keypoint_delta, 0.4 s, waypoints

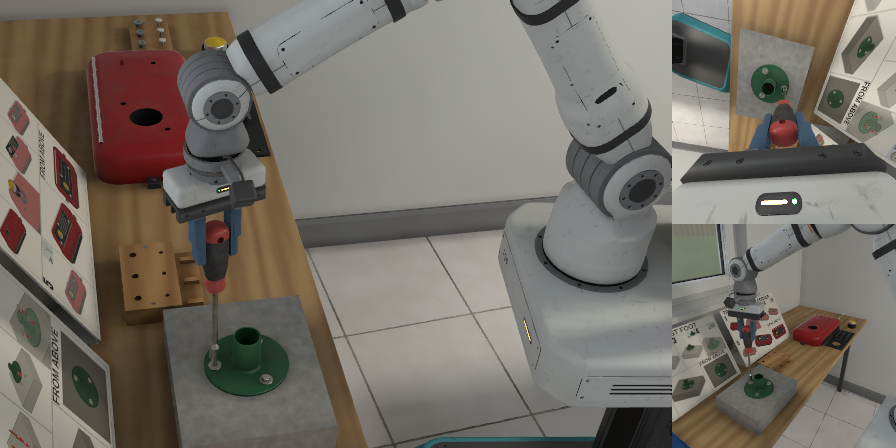R -89 786 915, 0 100 -1, -86 0 -52, 31. Base. Camera 1065, 5 63 78, 100 -7 0

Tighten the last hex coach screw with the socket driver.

R500502501474501482526501518 B500500500
